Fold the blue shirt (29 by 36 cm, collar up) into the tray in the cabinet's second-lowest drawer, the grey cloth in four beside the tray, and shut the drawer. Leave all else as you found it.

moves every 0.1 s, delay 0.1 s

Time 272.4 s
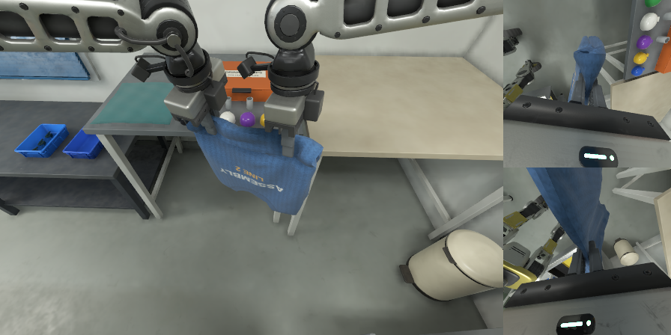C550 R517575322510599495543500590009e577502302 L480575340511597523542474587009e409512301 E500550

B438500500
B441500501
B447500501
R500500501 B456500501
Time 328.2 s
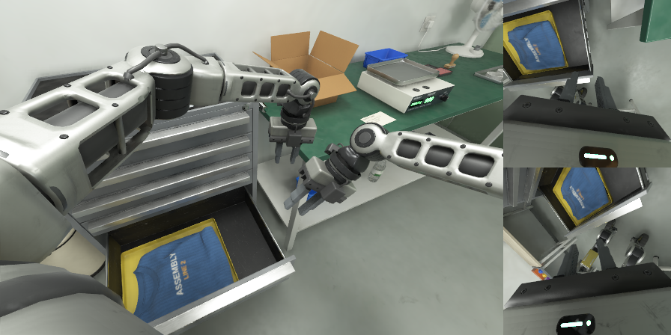C544 R529607321442581493582558496035e592540264 L531607362494600500600506495033e472534330 E529544

hold
hold
hold
hold
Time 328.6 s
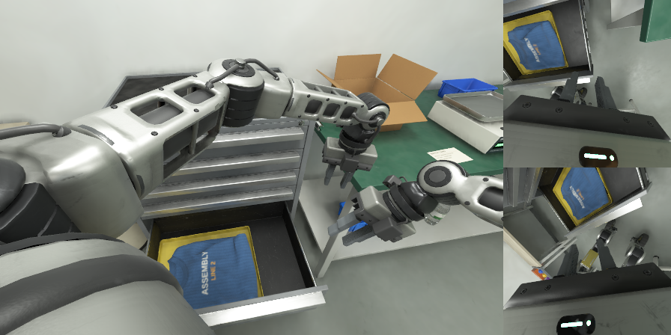C542 R546608313442581504579558480035e597541245 L556608353494600501597506476033e492535333 E540542

hold
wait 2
R501500499 L497497500500496500500
R502500497 L494494500500493500500
R504499496 L492491501500490499500
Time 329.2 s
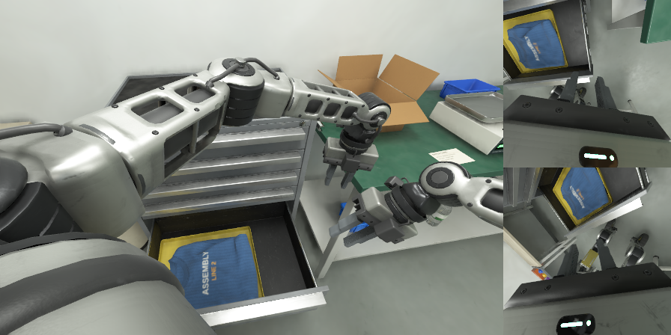C542 R546608312442581504579558480035e597541244 L556607353494600501598506480033e492535333 E540542

R505499495 L491490500500487499500
R505499494 L490489500500485499500
R505499493 L488487500500483499500
R507498493 L486485501500481499500
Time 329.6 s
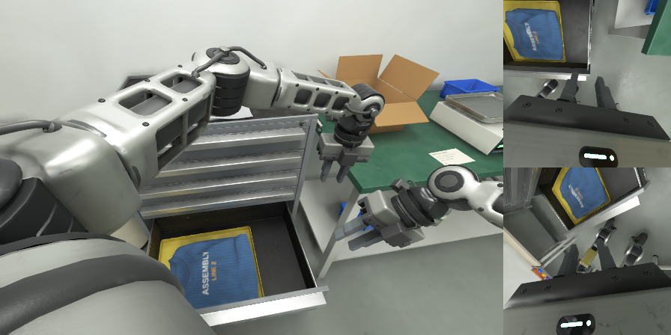C542 R548608310442581504579558480035e599541242 L552603353496600500600504499033e486532336 E540542

R507498492 L484483501500479499503
R509498491 L483482500500477499500
R509498490 L483481500501476499500
R509498490 L483480501501475499500
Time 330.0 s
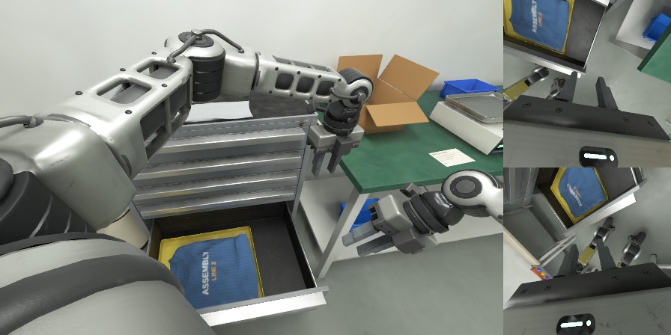C542 R552607306442581504579558480035e602540238 L545595353498600500595502532036e478527339 E540542

R508498490 L482480502500475499500
R508498491 L482481501500475499500
R508498490 L482481501500476499500
R509498490e506496491 L481482504500476499500
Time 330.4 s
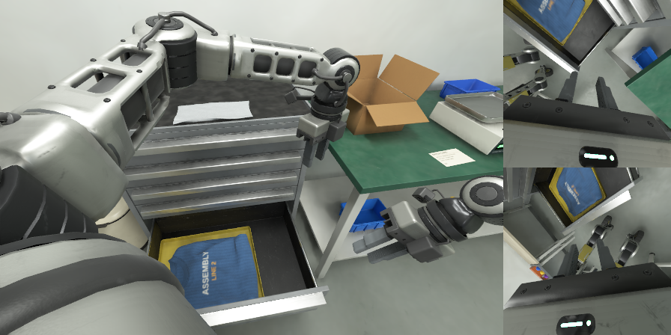C542 R555606302442581504579558480035e605539234 L537587353500600500577500564036e468523340 E540542

R509499490e506496490 L478484507500475499500
R508499491e505497492 L476487510500475499500
R508498490e506498489 L476488512499475498500
R509498490e506497490 L476488513499475498500e476494498
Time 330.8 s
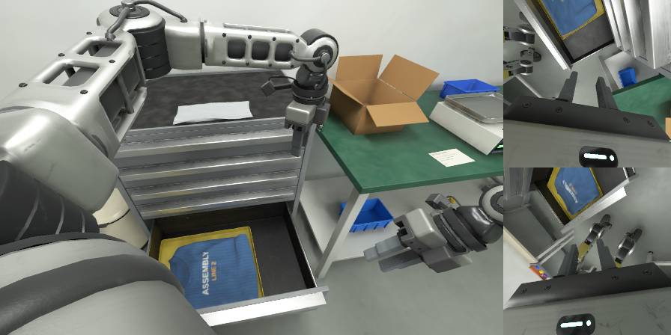C542 R559605298442581504579558480035e608538230 L527580357502600500548499588036e458520341 E540542

R509498490 L476488513500476499500e478494497
R509498491 L476488513500476499500e477495496
R509499491 L475489513500475498503
R508498490 L475489513500475498500
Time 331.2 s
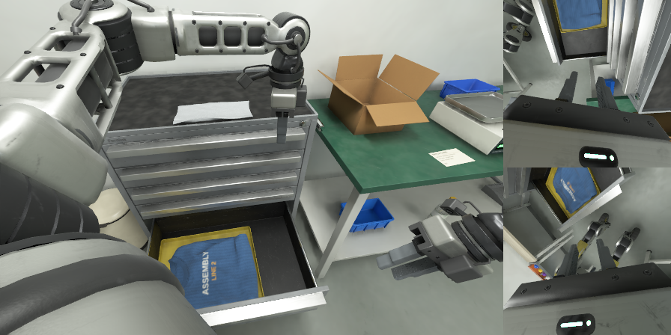C542 R563604293442581504579558480035e610537225 L517575363505600501512499599037e447517340 E540542

R508498490 L475488513500476499500
R509498490 L476487513500476499500
R509499490 L475488514500475498500
R509498491 L475489514500475498500
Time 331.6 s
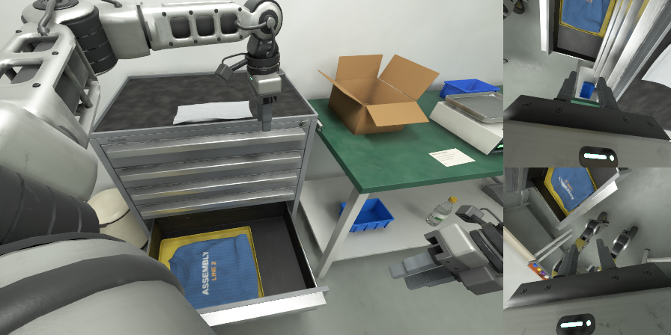C542 R567603289442581504579558480035e612536220 L506569369506600503475499597039e438517338 E540542

R508498491 L476490515500476499500
R508498490 L477494519501476499500
R508498490 L478497523502475499500
R509498491 L478500525502475499500
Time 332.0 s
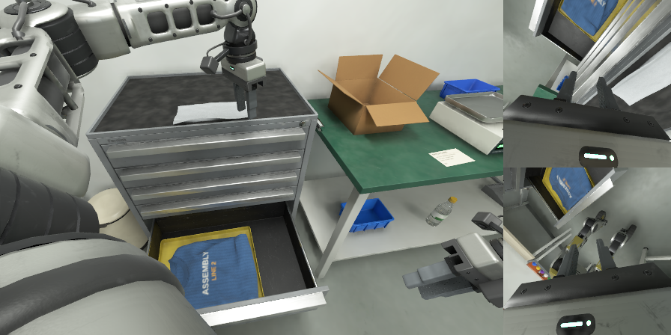C542 R570603285442581504579558480035e614536215 L495566376508600506441499581039e431518335 E540542

R509498491 L479502527502476499500
R509498490e503495490 L479503527503476499500e497500499
R508498490 L479502527503476499500e498499499
R509499490 L479501527503476499500e500500500
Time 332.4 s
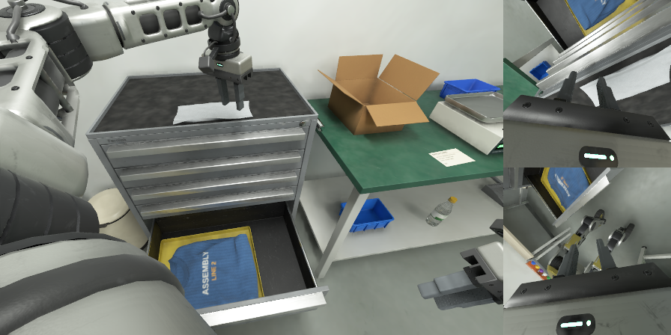C542 R574602280442581504579558480035e615535211 L486567388506599512416498554039e428519335 E540542

R509499490 L479502527502476499500e503499501
R508498491 L480502526502476500500
R507498492 L481502524503478500500
R507499492 L482502522503480499500
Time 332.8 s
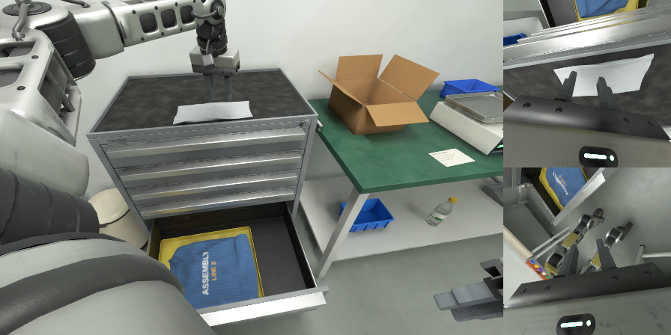C542 R577601277442581504579558480035e616534206 L478567398503599516403499524039e430518335 E540542

R506499493 L484502520502482499500
R506499494 L487501517502485500500
R505499495 L489501514502487500500
R504499496 L490501512501489500500
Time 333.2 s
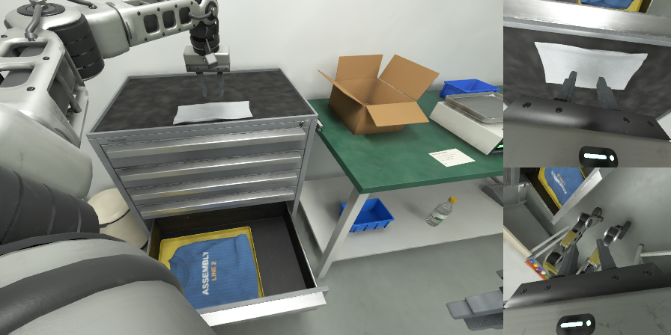C542 R580601273442581504579558480035e616534203 L471568408498598520400499494039e432519336 E540542

R503499496 L492500509501492500500
L496500505501496500500
hold
hold
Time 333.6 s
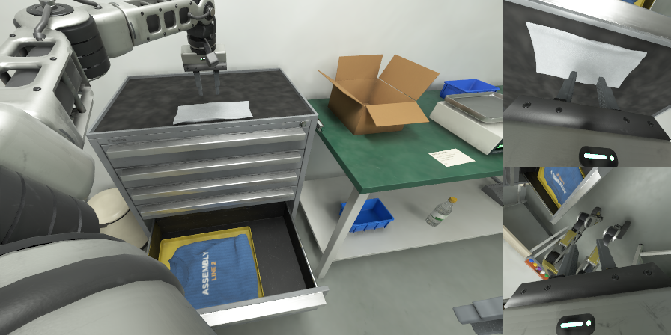C542 R581600272442581504579558480035e617534201 L468568411497598521401500484039e435519337 E540542

L500503501
L500506502499500500500
L501510503
L501512504499500499500
L501513504
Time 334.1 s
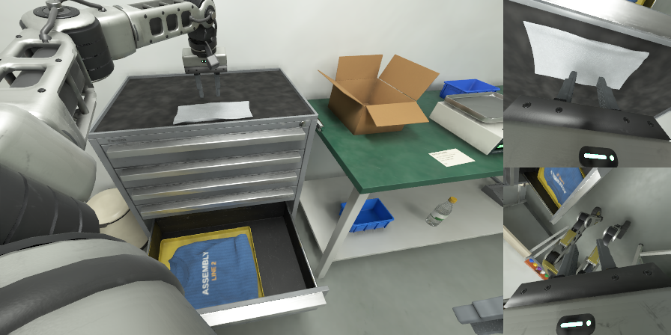C542 R581600272442581504579558480035e617534201 L468571412496598520401500484039e436520337 E540542

L501513504499500500500
L501512504499500500500
L501512504499500500500
L500513504499500500500
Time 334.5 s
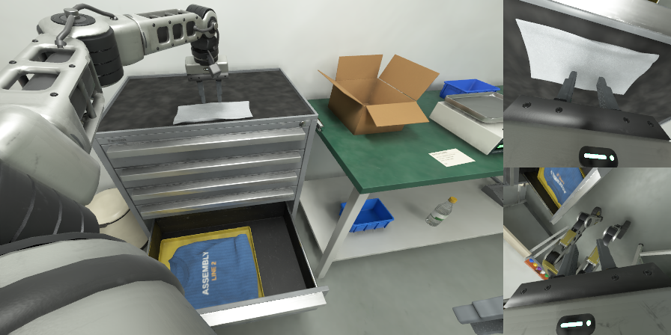C542 R581600272442581504579558480035e616534201 L469576414497598518401500484039e439522339 E540542

L500513503
L500513502
L500513502
L500511502
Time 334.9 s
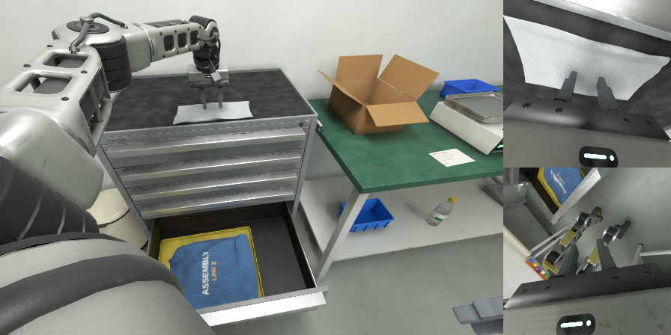C542 R581600272442581504579558480035e616534201 L469582415497598517401500484039e441524339 E540542

L500508501
hold
hold
hold
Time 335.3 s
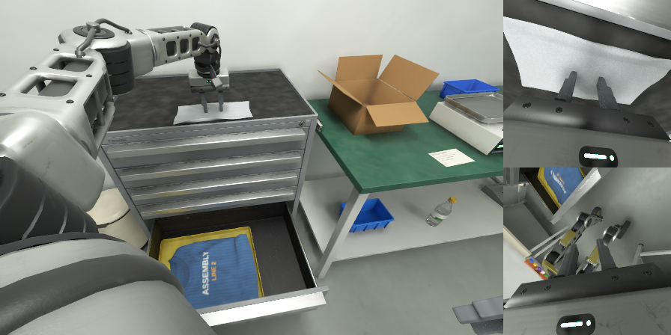C542 R581600272442581504579558480035e617534201 L469585416497598518401500484039e442526340 E540542

L499504500499500500495
hold
hold
hold
L500504500500500500494
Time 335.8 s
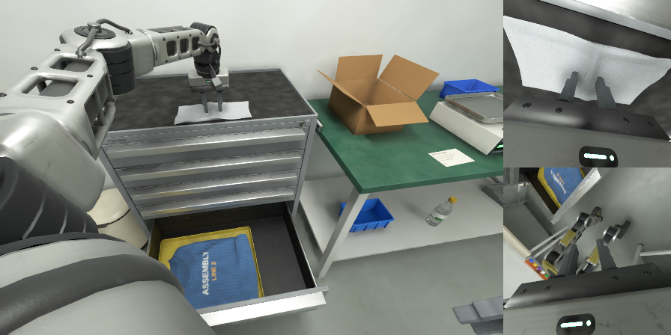C542 R581600272442581504579558480035e616534201 L469585416498598517401500484034e442526340 E540542

hold
hold
hold
L499504500500500501495
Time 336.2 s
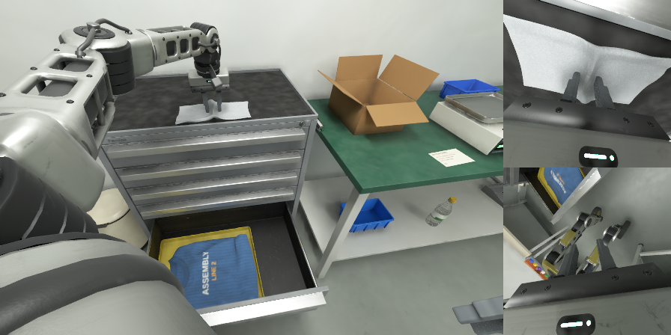C542 R581600272442581504579558480035e617534201 L469585416498598517401501484028e442526340 E540542

hold
hold
L499504500499500500500
L499504500499500500495
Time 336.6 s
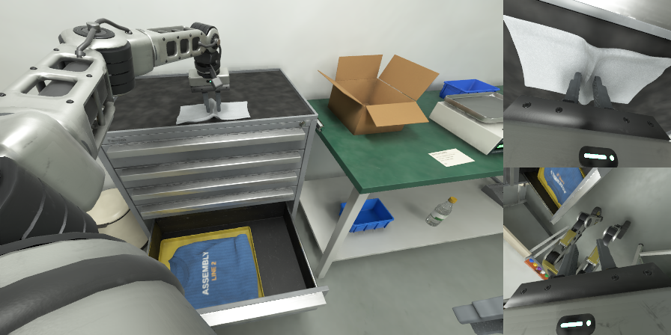C542 R581600272442581504579558480035e616534201 L469585416497598518401500484023e442526340 E540542

hold
hold
hold
L500504500500500500495
hold
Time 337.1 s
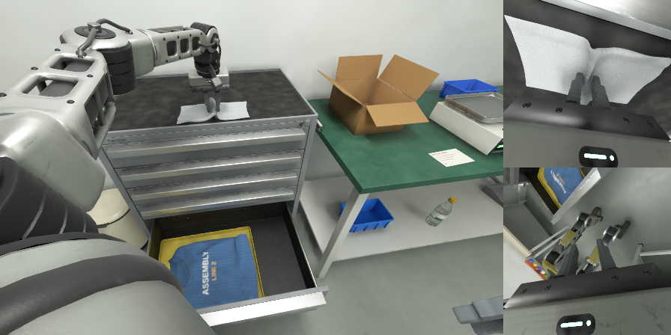C542 R581600272442581504579558480035e616534201 L469585416498598517401500484014e442526340 E540542

hold
hold
L499504500499500501496
hold
hold
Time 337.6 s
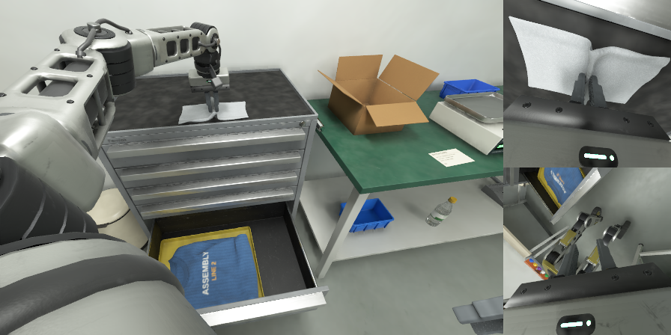C542 R581600272442581504579558480035e617534201 L469585416498598517401501484010e442526340 E540542

L499504500500500500500
L499504500500500500496
hold
hold
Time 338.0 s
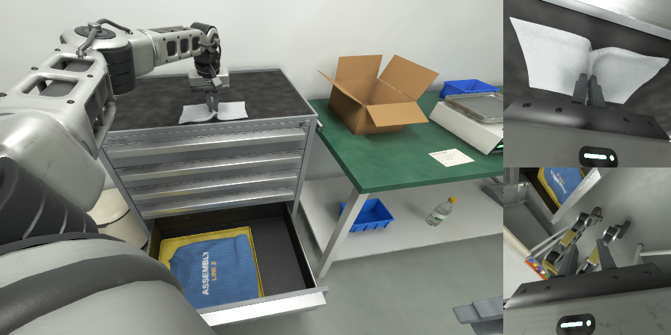C542 R581600272442581504579558480035e617534201 L469585416498598517401501484007e442526340 E540542

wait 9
L499501500
L499498499
L500493499
L500488499
L500485500
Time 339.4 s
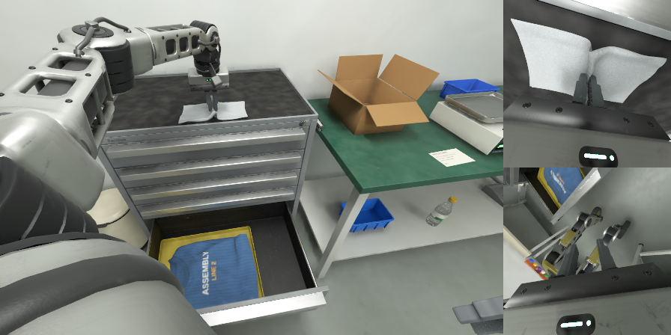C542 R581600272442581504579558480035e617534201 L469583415497599517401500484004e442525340 E540542

L500485500
L500484499
L501484499
L500484499
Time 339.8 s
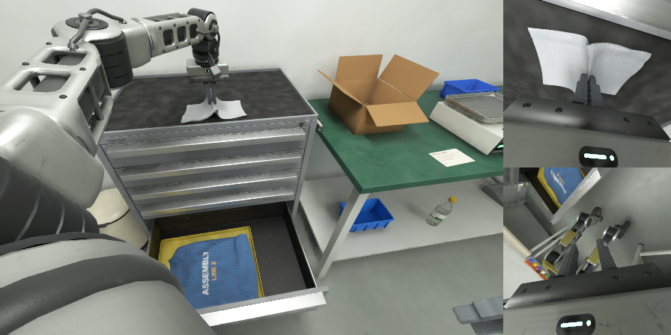C542 R581600272442581504579558480035e617534201 L469577415497599517401500484004e441522339 E540542

L500484499
L500484498
L501484498
L501484498
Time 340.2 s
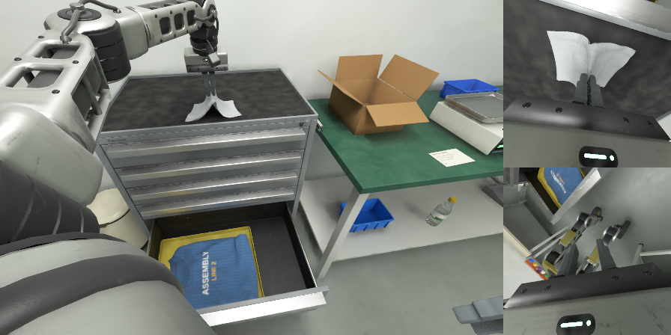C542 R581600272442581504579558480035e617534201 L469570414497599517401500484004e441520339 E540542

L501484498
L500484498
L500484498
L500484497
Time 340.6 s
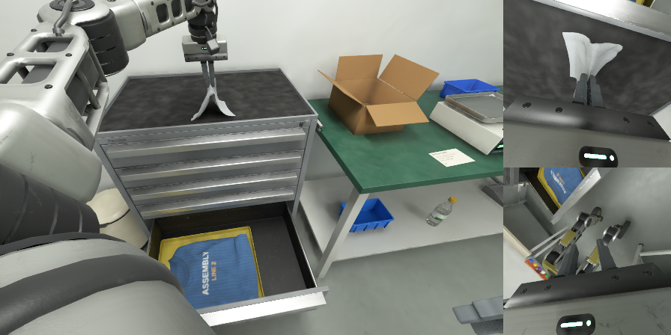C542 R581600272442581504579558480035e617534201 L469563413497599517401500484004e442517339 E540542

L501485497
L501485497
L500485497
L500486498
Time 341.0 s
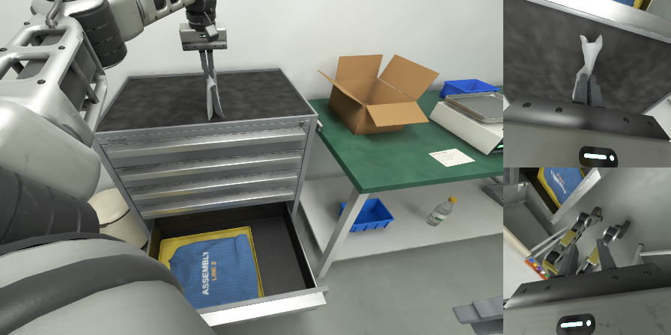C542 R581600272442581504579558480035e617534201 L469556412498599517401500484004e442514338 E540542

L500488498
L501491498
L501493499
L500496500
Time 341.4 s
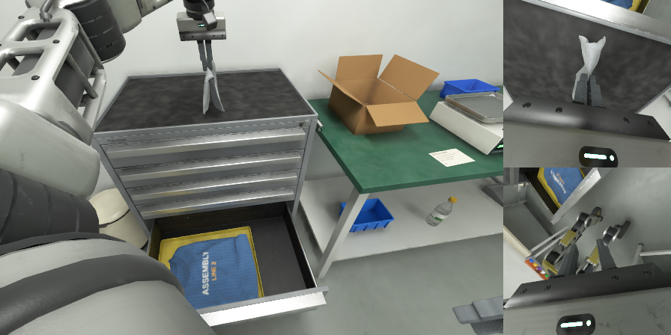C542 R581600272442581504579558480035e616534201 L469550411497599517401500484004e442512338 E540542

hold
L500500500
hold
hold
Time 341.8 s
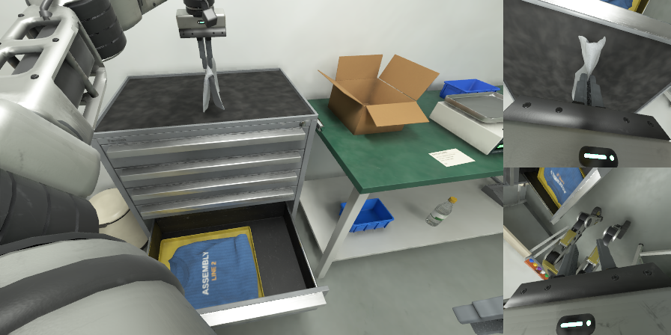C542 R581600272442581504579558480035e617534201 L469549411497599517401500484004e443512338 E540542

hold
hold
hold
hold
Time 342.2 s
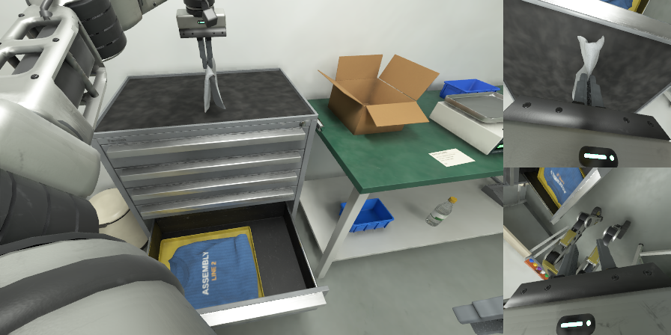C542 R581600272442581504579558480035e617534201 L469549411497599517401500484004e443512338 E540542

hold
hold
hold
hold
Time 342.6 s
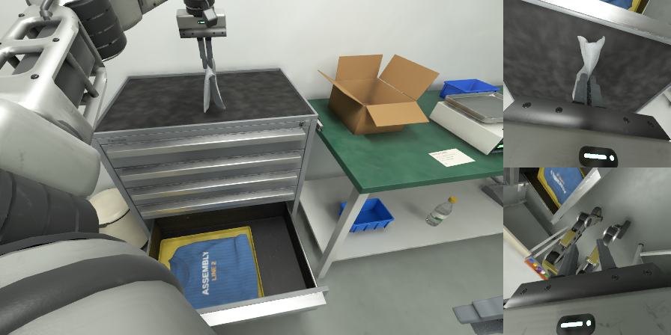C542 R581600272442581504579558480035e617534201 L469549411497599517401500484004e443512338 E540542

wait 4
L503500496500502500500e495496497
L506500492500505500500
L509500488500507500500
L512501486500509500500
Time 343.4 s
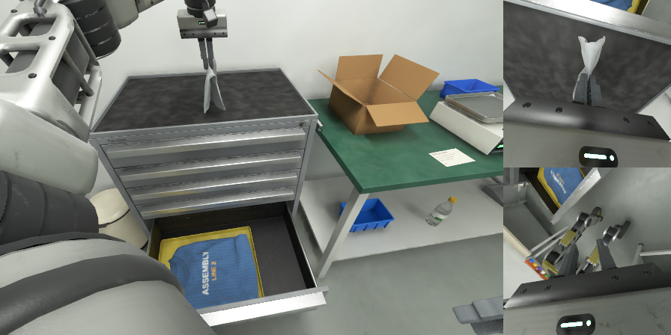C542 R581600272442581504579558480035e617534201 L471549410498599517401500487004e441511337 E540542

L514500484500511500500
L517500481500512500500
L519501478500513500500
L521501476500515500500
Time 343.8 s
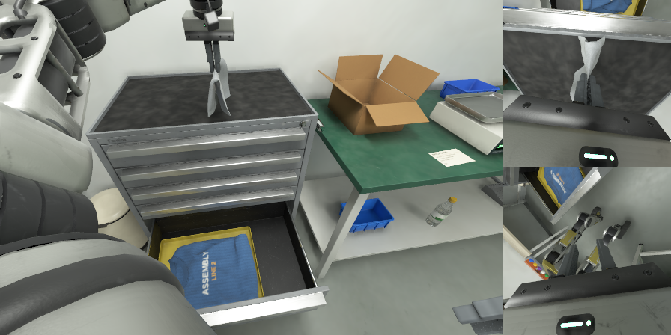C542 R581600272442581504579558480035e617534201 L477550402500598517400500503004e436511336 E540542

L521501475500515500500
L521501475499515500500
L521501476499516499500
L521502477500516499500
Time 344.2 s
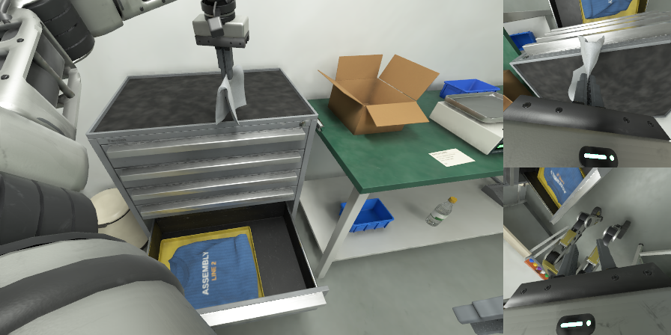C542 R581600272442581504579558480035e617534201 L486550392504598517403499525004e432512335 E540542

L520504478500515500500
L520506481501515501500
L519508485502515502500
L518510487502515502500
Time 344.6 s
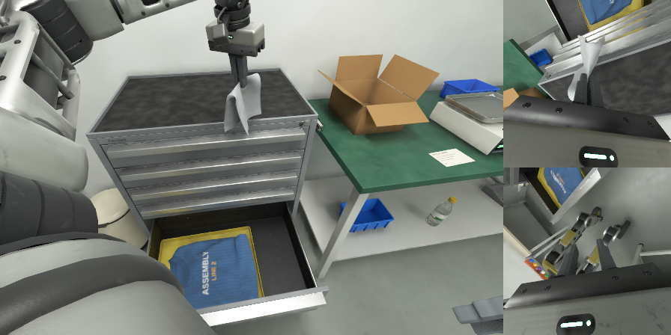C542 R581600272442581504579558480035e617534201 L495552382508598516412499547004e431513335 E540542

L518511488502515501500e504498501
L518512489503515501500
L518511489503515502500
L518512489503515502500
